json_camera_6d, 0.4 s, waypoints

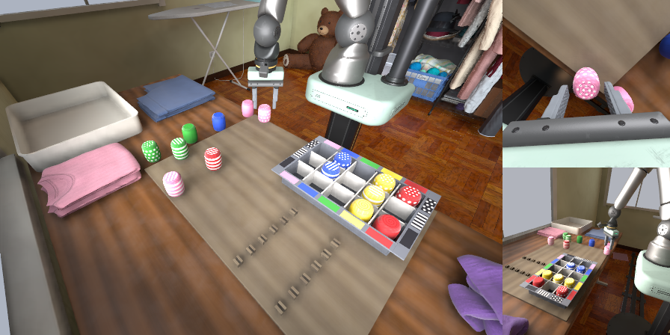R 47 -219 783, 1 73 68, -100 -1 3, 55. Camera 450, -1 -73 -69
{"arm": {"position": [0.047, -0.219, 0.783], "rotation": [-0.034, 0.683, -0.729, -0.999, -0.015, 0.033], "gripper": 0.055}}

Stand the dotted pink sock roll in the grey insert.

{"arm": {"position": [0.047, -0.214, 0.787], "rotation": [-0.034, 0.683, -0.729, -0.999, -0.016, 0.032], "gripper": 0.004}}
